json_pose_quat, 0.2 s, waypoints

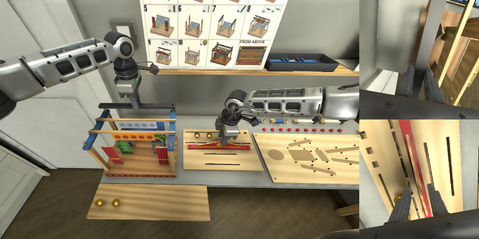R 444 -236 96, 0 0 -100, -99 14 0, 32. L 538 103 249, 0 0 -100, -99 13 0, 19. Base. Head -7 47. Camera 119 -10 596, 68 -8 -73, -12 -99 0
{"right": {"position": [0.444, -0.236, 0.096], "rotation": [0.001, 0.658, -0.753, -0.002], "gripper": 0.032}, "left": {"position": [0.538, 0.103, 0.249], "rotation": [0.000, 0.659, -0.752, 0.000], "gripper": 0.019}, "base": [0.000, 0.000, 0.000], "head": [-0.121, 0.821]}

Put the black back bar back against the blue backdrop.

{"right": {"position": [0.444, -0.236, 0.097], "rotation": [-0.003, 0.659, -0.752, 0.000]}, "left": {"position": [0.537, 0.103, 0.239], "rotation": [-0.001, 0.660, -0.751, 0.000], "gripper": 0.011}, "head": [-0.133, 0.821]}
